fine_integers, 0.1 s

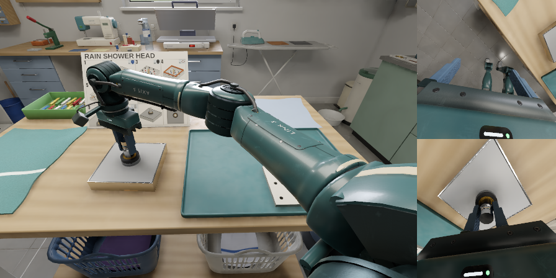R 606 -109 83, 0 0 -100, 89 46 0, 28. L 480 244 254, 0 0 -100, 0 -100 0, 110. Base. Head -35 36. Camera 101 -50 440, 67 -46 -59, -57 -82 0
60644,-10852,8304,-16318,-26789,-36,2833,48031,24408,25363,-31412,-19,-4,11000,0,0,0,-6025,6262

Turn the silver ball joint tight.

60642,-10853,8224,-22720,-21630,82,21,48048,24416,25318,-31413,-18,2,11000,-5,18,-3,-6023,6263
